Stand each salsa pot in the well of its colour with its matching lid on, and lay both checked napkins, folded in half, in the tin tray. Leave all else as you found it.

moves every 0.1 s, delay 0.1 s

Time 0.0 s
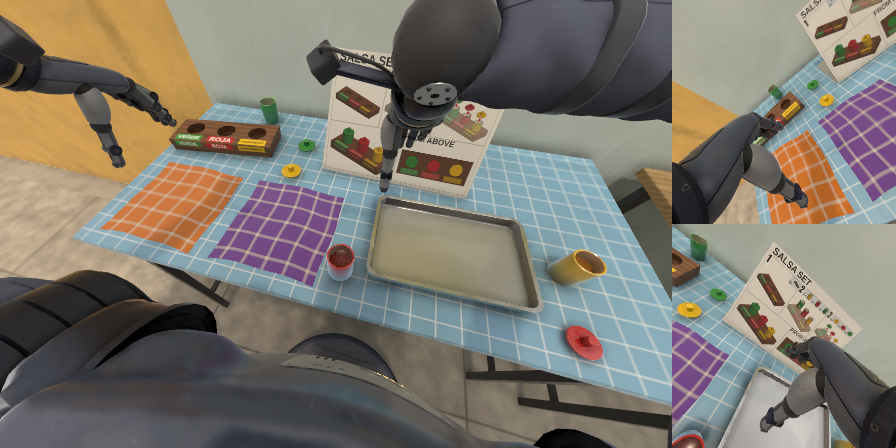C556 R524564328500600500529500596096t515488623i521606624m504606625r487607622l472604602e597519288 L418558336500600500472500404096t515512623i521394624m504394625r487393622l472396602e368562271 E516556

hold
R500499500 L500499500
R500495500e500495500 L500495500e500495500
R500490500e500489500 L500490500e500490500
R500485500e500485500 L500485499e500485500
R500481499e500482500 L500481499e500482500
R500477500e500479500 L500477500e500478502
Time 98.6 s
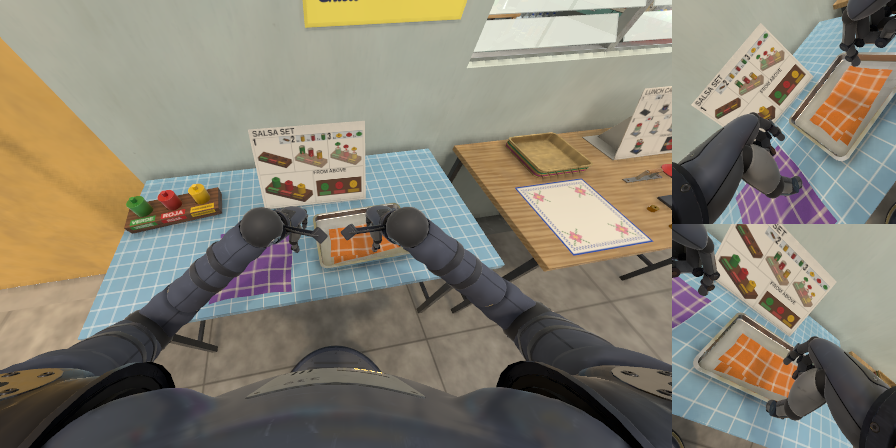C555 R525631333500600500489500599041t515508625i515585625m507544574r490540566l479539559e594614273 L476631333500600501480501402041t515492624i515415625m506457574r490460566l479461559e409617270 E500555

hold
hold
B500500502
B500500511
B500500527
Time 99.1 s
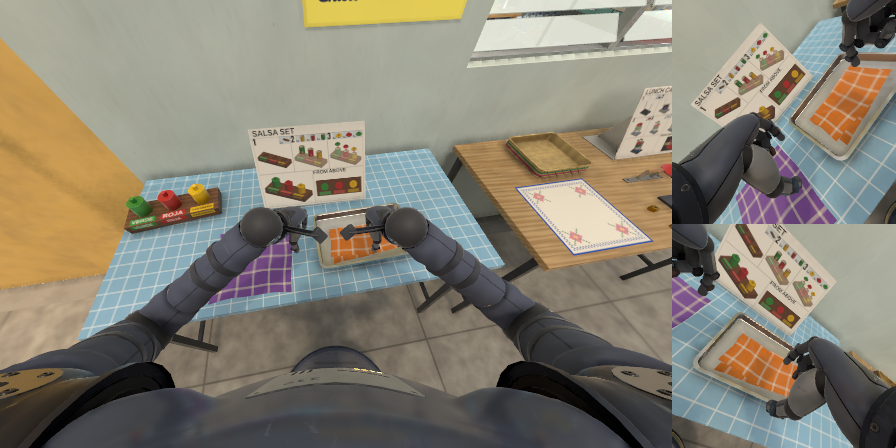C555 R525631333500600500488500599041t515508625i515585625m507544574r490540566l479539559e593614273 L476631333500600500480500402041t515492624i515415625m506457574r490460566l479461559e409617269 E500555

L499500500 B500500544
L497500500 B500500557
R497499500 B500500565
L499500499 B500500567
L500500499 B500500564
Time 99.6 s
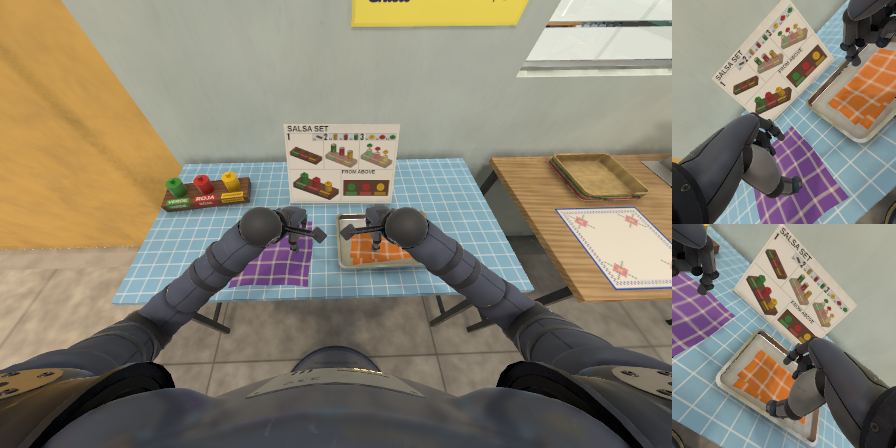C555 R525631333500600500488500599041t515508625i515585625m507544574r490540566l479539559e592614275 L476631333500600500480500402041t515492624i515415625m506457574r490460566l479461559e408617267 E500555

B500500555
B500500541
R501500500 L501500500 B500500524
hold
R503500499 L503500500
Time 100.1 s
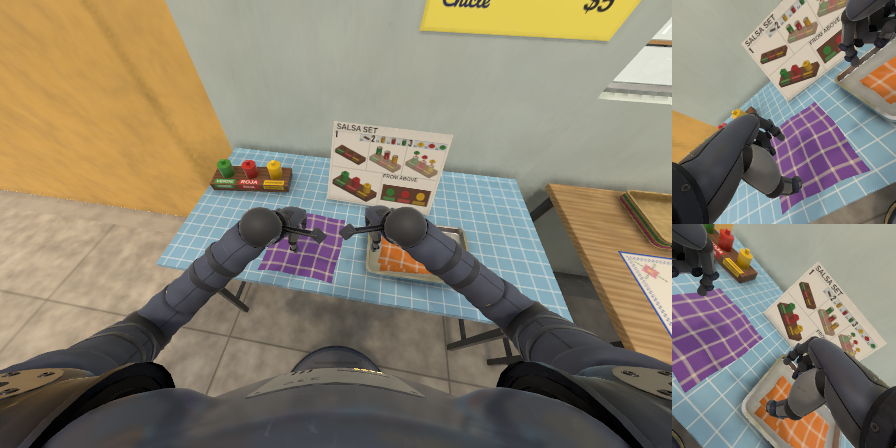C555 R525631333500600500488500599041t515508625i515585625m507544574r490540566l479539559e594614273 L476631333500600500480500402041t515492624i515415625m506457574r490460566l479461559e409617270 E500555

L502500500
hold
R499500500
hold
hold
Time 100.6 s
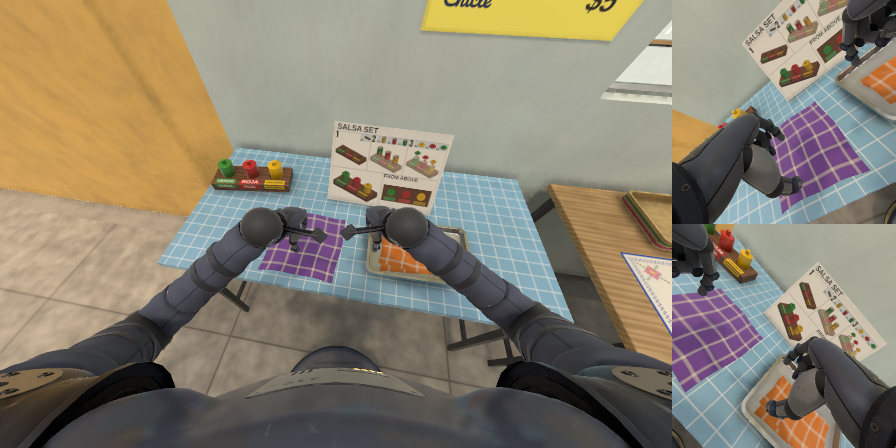C555 R525631333500600500488500599041t515508625i515585625m507544574r490540566l479539559e594614272 L476631333500600500480500402041t515492624i515415625m506457574r490460566l479461559e409617270 E500555

hold
R491510506500502500500 L491509510500502500500
R480520513500504500500 L481520521500504500500
R471528518500505500500 L472529529500505500500
R468532521500505500500 L469532532500505500500
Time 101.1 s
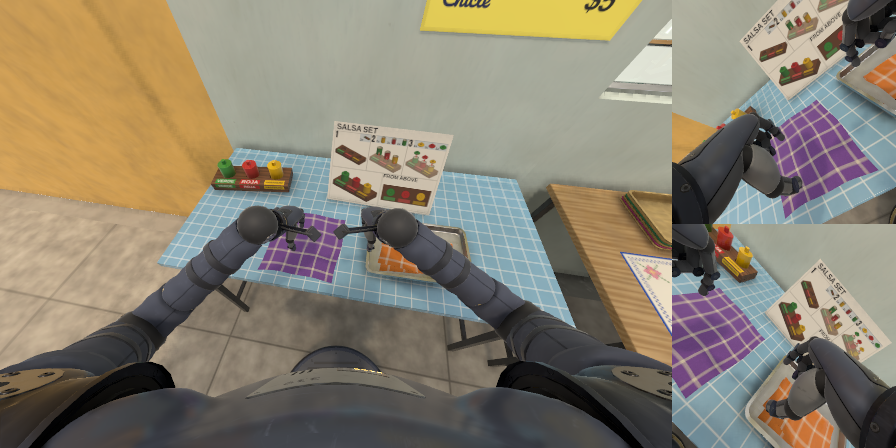C555 R520636337500600500492500600041t515508625i515585625m507544574r490540566l479539559e585617274 L471637339500600500477500403041t515492624i515415625m506457574r490460566l479461559e403615268 E500555

R468535521500506500500 L469533533500505500500
R469536520500506500500 L471533533501506500500
R469537520501506500500 L471535532501506500500
R471536519501506500500 L472536530500506499500
R477533515501505500500e474501506 L477533524500505500500
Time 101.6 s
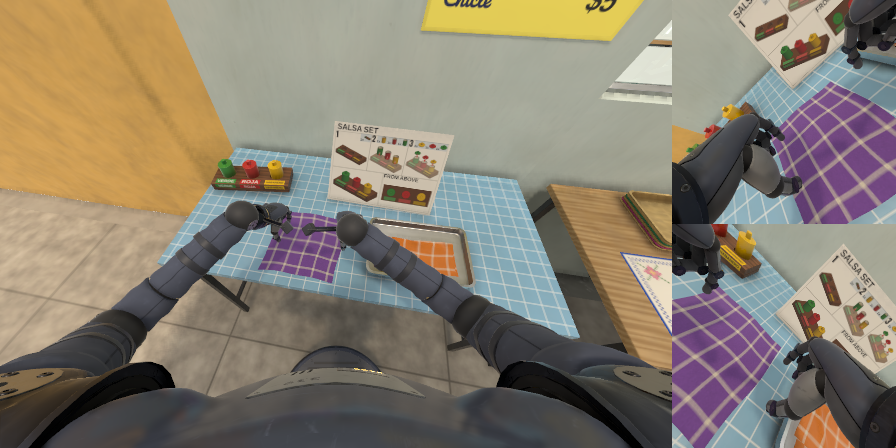C555 R503656348500600500503500600041t515508625i515585625m507544574r490540566l479539559e566621278 L455655357500600500466500406041t515492624i515415625m506457574r490460566l479461559e399611270 E500555

R485527510500504501500 L484527517501503500500
R494515505 L493516509501502500500
R498504501
R500500499501500500500
hold
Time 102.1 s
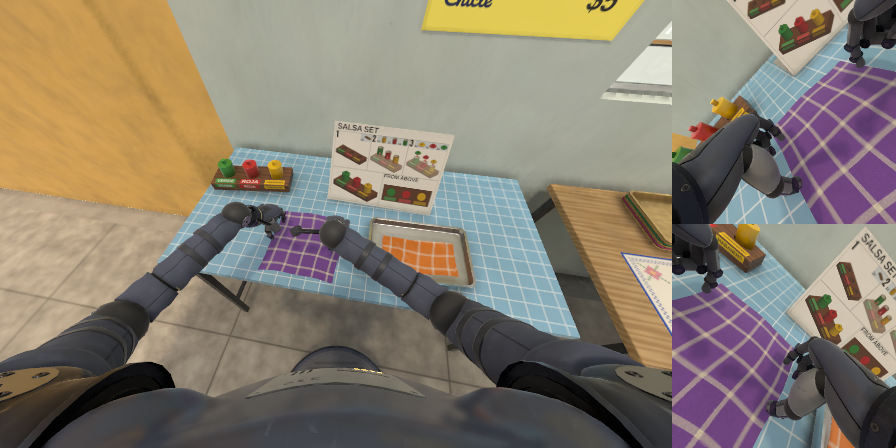C555 R497665352500600500507500600041t515508625i515585625m507544574r490540566l479539559e561621279 L449665363500600500462500407041t515492624i515415625m506457574r490460566l479461559e399610272 E500555

hold
R501510499500499500500 L499510495500499500500
R502520497 L499519491
R502523496500499500500 L500522491500499500500
R500520498500499500500 L500520494500499500500
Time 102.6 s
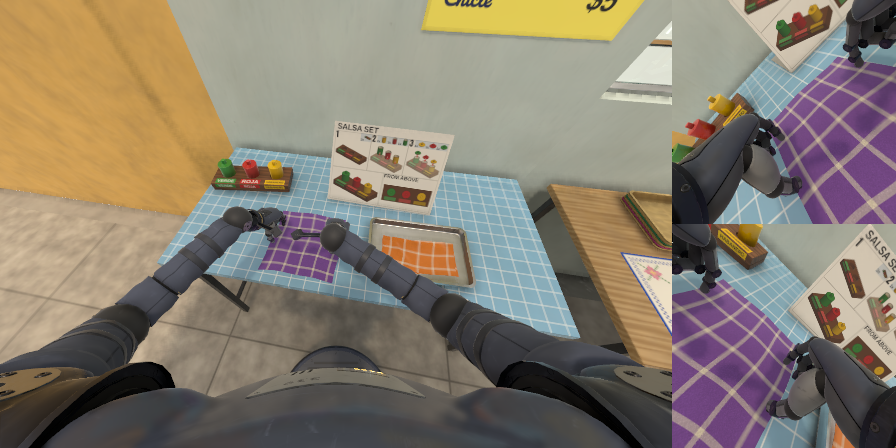C555 R498671350500600500506500600041t515508625i515585625m507544574r490540566l479539559e561622277 L449671360500600500463500407041t515492624i515415625m506457574r490460566l479461559e400612269 E500555

R500515499 L500516497
R500509500 L500511499
R500504500
Rt501500500i501499500
Rt501504500i501494500m500500499r500500499l500500499 Lt500499500
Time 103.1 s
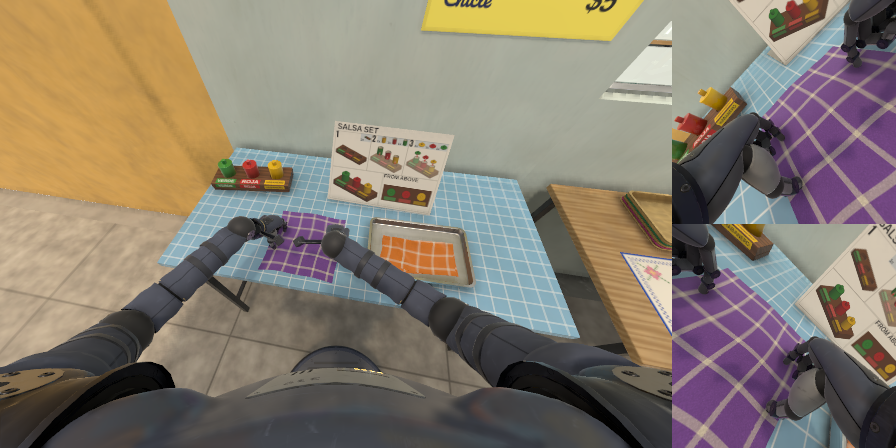C555 R498675351500600500506500600041t514509625i515585625m507544574r490540566l479539559e561622276 L449675360500600500464500407041t515492624i515415625m506457574r490460566l479461559e402613269 E500555

Rt501507500i501492500m500500497r500500497l500500497
Rt501509500i500491500 Lt500494500i500505500
Rt502517498i501485498m500500497r500500497
Rt502522497i502481497m500500497r500500497l501501498 Li500506500
R500501501t502523496i502482496m500500497l501501498 Lt500495500i500506500
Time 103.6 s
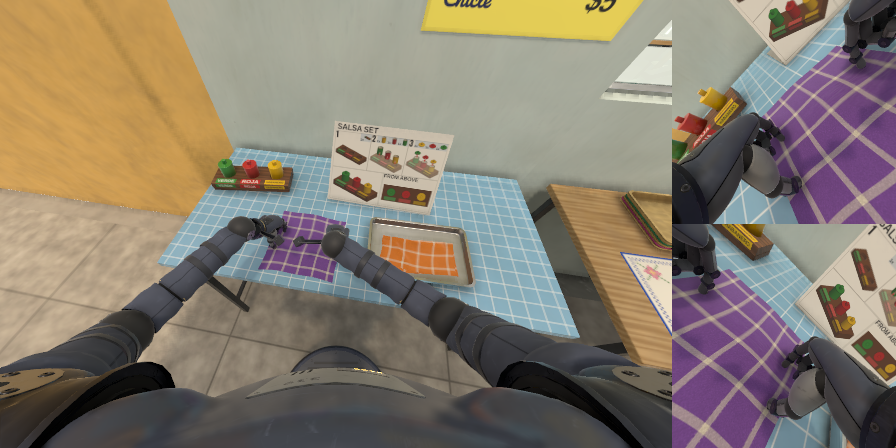C555 R497675350500600500506500600027t515516624i516572625m507544570r490540562l478540556e561622276 L449675360500600500464500407038t515491624i515418625m506457574r490460566l479461559e402613269 E500555

Rt501519496i501486497m500500497r500500497l501501498
Rt500513497i500490498m500500497r500500497l500500498 Lt500495500i500505500
Rt499494503i498507504m500500506r500500506l500499505 L499502500i501505500
R500500500t499492504i498508504 Lt501495500
Rt499495503i499505503l500499505 Li500505500
